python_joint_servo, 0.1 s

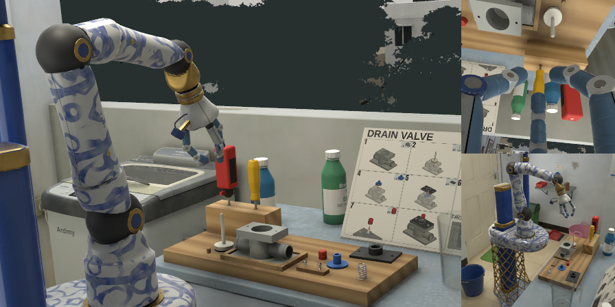R joints -17 -20 1 124 -4 54 -60, 384 92 1158, 38 6 -92, 15 98 13, 29, tips 0 -22 146, 19 12 147, -19 11 147. Torso joints 543. Base. Camera -616 -1197 1491, 62 76 -20, 76 -64 -7
arm.servo_j([-0.297, -0.354, 0.020, 2.166, -0.064, 0.938, -1.053])
arm.gripper.move(0.029)
arm.move_thumb(0.000, -0.022, 0.146)
arm.move_index(0.019, 0.012, 0.147)
arm.move_middle(-0.019, 0.011, 0.147)
torso.move(0.543)
base.move(0.000, 0.000, 0.000)

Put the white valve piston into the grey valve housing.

arm.servo_j([-0.320, -0.370, 0.000, 2.182, 0.003, 0.872, -0.948])
arm.move_index(0.020, 0.011, 0.147)
arm.move_middle(-0.020, 0.011, 0.147)
torso.move(0.542)
